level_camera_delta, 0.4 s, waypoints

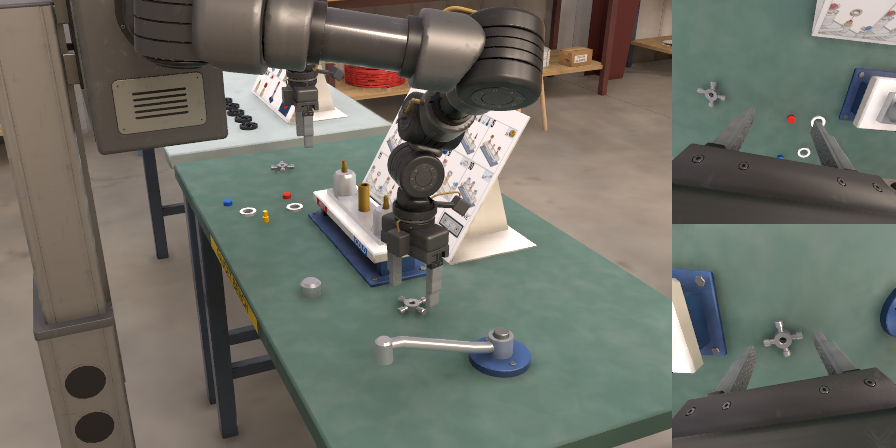R 112 606 1058, 0 100 0, 61 0 -80, 77. L -83 514 1595, 0 100 0, 23 0 -97, 78. Base. Camera 1505, -1 42 91, 100 2 0

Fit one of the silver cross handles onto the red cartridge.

R500501500500500500500 L439572629501512499500 B500500500
